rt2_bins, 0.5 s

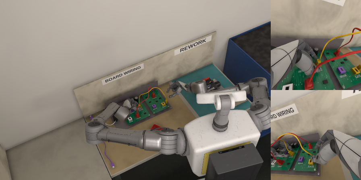R 622 65 110, -2 77 -64, 100 3 -1, 15, tips 15 29 134, 17 72 135, 6 47 80, -11 43 71. L 633 285 48, 17 -67 -73, -97 -24 0, 15, tips 15 -28 134, 16 -73 135, 7 -46 80, -11 -44 71. Base. Camera -628 442 1690, 65 -8 -76, -23 -97 -10

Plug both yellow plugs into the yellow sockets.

0 125 130 111 105 124 77 219 128 128 128 128 128 128 128 128 128 128 128 128 128 128 128 128 128 128 218 128 128 128 128 128 128 128 128 128 128 128 128 128 128 128
